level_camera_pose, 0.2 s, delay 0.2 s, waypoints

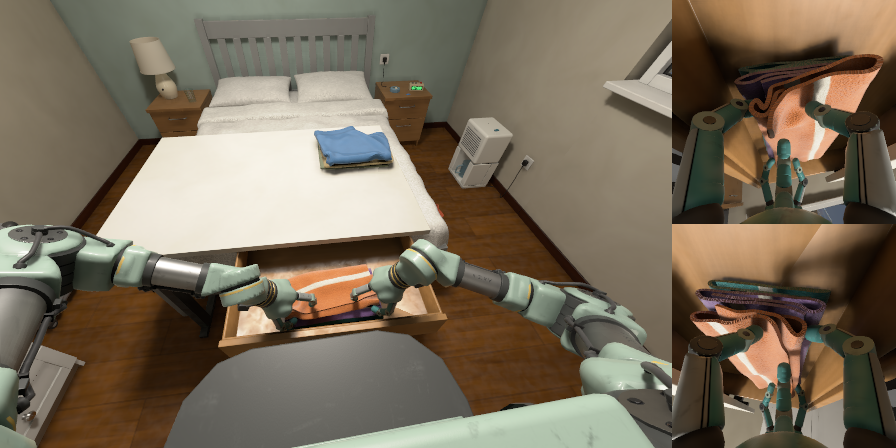R 87 652 310, -39 91 11, -34 -3 -94, 55, tips 0 -35 147, 30 18 146, -30 18 146. L -101 651 284, 35 91 21, -59 4 81, 56, tips 0 36 147, 32 -18 147, -30 -18 146. Base. Head -8 48. Camera 1433, 0 75 67, 100 0 0
R522663328461591511466497406055t500500500i500500500m500500500 L475663321535591521441504581056t500500500i500500500m500500500 B500500500 E500500

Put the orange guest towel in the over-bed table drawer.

R522663327461592510466496406032t500509498i490494498m510494498 L475663320535592519442506581029t500493498i490505498m508505498
